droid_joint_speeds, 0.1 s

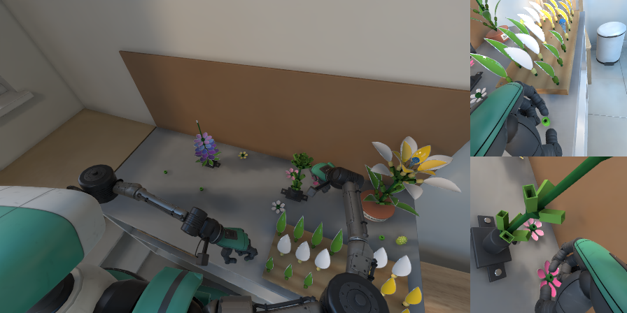R joints 92 78 -90 74 108 -45 -45, 583 -517 38, 9 -15 -98, 87 49 0, 11, tips 18 28 106, 18 65 108, 7 43 74, -10 40 66, -22 39 60. L joints 92 -2 -97 102 67 -46 46, 261 -267 33, -30 -10 -95, -34 94 1, 11, tips 18 -28 107, 18 -66 108, 7 -43 74, -10 -40 66, -21 -40 59. Torso joints 173. Base. Camera 101 -352 761, 61 20 -76, 19 -98 -10

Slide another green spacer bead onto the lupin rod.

[0.01, 0.00, 0.00, 0.00, -0.01, -0.01, 0.01, 0.89, 0.000, 0.000, 0.000, 0.000, 0.000, 0.000, 0.000, 0.000, 0.000, 0.000, 0.000, 0.000, 0.000, 0.000, 0.000, -0.31, -0.12, 0.07, -0.34, -0.05, -0.06, -0.32, 0.88, 0.000, 0.000, 0.000, 0.000, 0.000, 0.000, 0.000, 0.000, 0.000, 0.000, 0.000, 0.000, 0.000, 0.000, 0.000, -0.002, 0.000, 0.000, 0.00]
